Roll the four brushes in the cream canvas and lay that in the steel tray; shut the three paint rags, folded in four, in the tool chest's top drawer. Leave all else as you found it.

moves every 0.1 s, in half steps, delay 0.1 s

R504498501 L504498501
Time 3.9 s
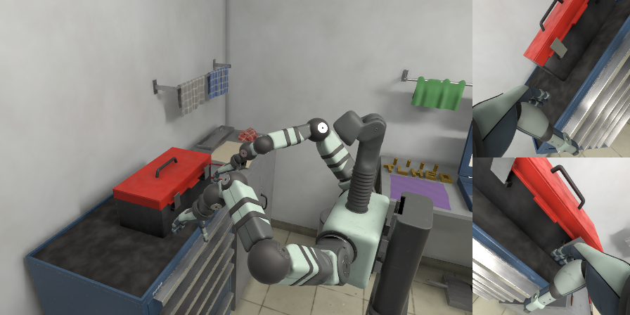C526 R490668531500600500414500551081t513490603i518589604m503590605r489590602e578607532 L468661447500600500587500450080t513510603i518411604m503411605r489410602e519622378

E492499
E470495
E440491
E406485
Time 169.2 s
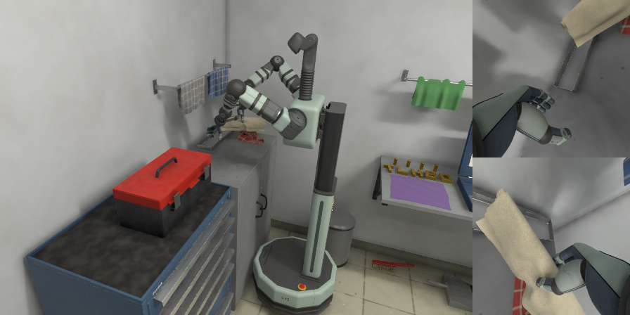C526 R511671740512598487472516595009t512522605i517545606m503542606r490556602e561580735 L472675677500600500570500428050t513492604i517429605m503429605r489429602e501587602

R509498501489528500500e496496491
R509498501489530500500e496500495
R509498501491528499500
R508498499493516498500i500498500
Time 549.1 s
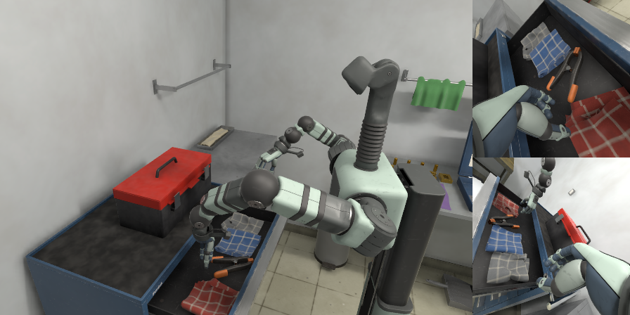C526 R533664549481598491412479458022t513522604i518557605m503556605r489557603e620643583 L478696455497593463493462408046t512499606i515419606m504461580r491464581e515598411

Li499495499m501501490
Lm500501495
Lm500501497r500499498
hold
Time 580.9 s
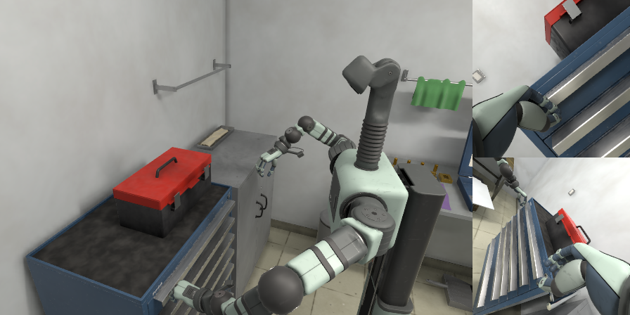C526 R533663548481598491412479458022t513522604i518557605m503556605r489557603e620643583 L458707429463584541581550470000t512465604i518458605m504459605r490458602e524629365

Rt500490500i500510500m500510500r500510500 L524494488t500531502i501468502m499469503r499468501
Rt500489500i500511500m500511500r500511500 L532492486t500534500i500469500m500469500r500468499
Rt500488500i500511500m500511500r500511499 L536494483i499480498
Rt500488500i500511500m500511500r500511499 L536494483i499489497m501487497r501489498e522500474
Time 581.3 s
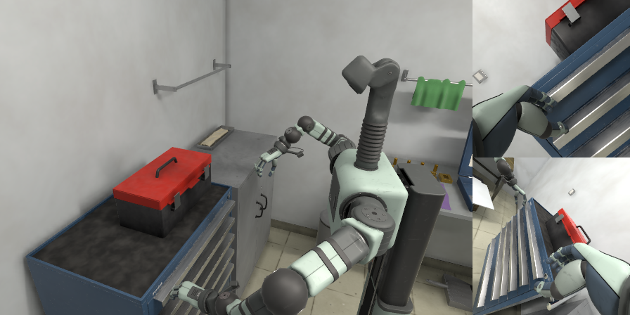C526 R533664548481598491412479458041t513513605i518566605m503567605r489567603e620643583 L463706427463584541581550470046t512491606i519431608m503433608r489430604e526628362

Rt500489500i500511500m500511500r500511500 L534492486
Ri500507500 L534492486t500501500
Rr500504500 L532488486498500498500
L532486486
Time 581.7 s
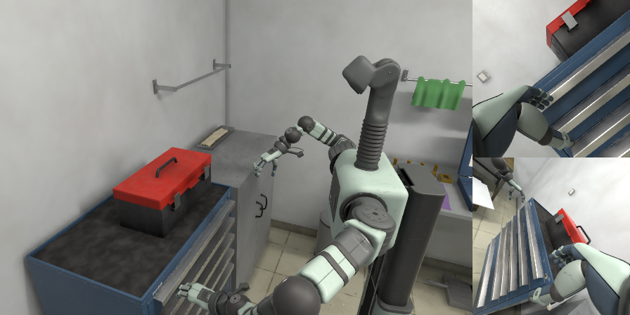C526 R533664548481598491412479458068t513499605i518580606m503580605r489580602e620643583 L470704424463584541581550470069t512502604i518420605m504420605r490419602e531627357

L530482486495498497500
L530482486495498497500
L528480489495498497500
L528480487495498497500
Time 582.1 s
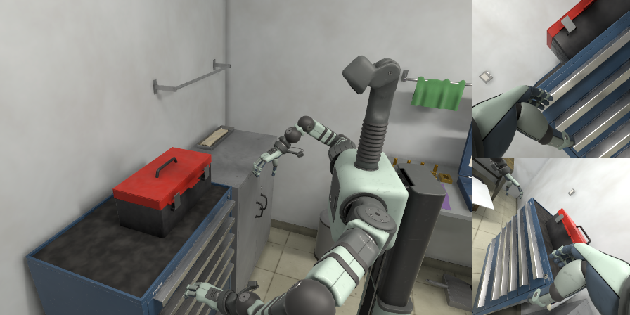C526 R533664548481598491412479458070t512498605i518580606m503581605r489581602e620643583 L476701421465586538583548469069t512502604i518420605m504420605r490419602e536624352

L530480486493498495500
L530480486493498495500
L530480486495498497500
L528480487495500497500
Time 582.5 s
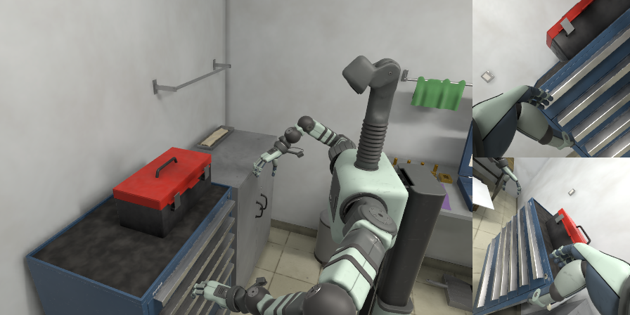C526 R533664548481598491412479458070t512498605i518580606m503581605r489581602e620643583 L483697418467588533585543469069t512502604i518420605m504420605r490419602e546621345

L523482490495500497500
L517488493
hold
L504498499
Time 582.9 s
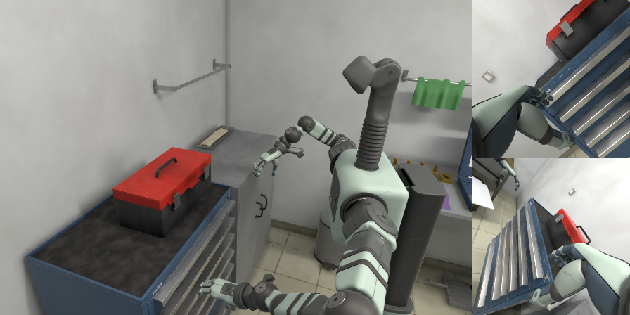C526 R533663548481598491412479458070t512498605i518580606m503581605r489581602e620643583 L487694416468590531585541468069t512502604i518420605m504420605r490419602e551620342

hold
hold
hold
hold
hold
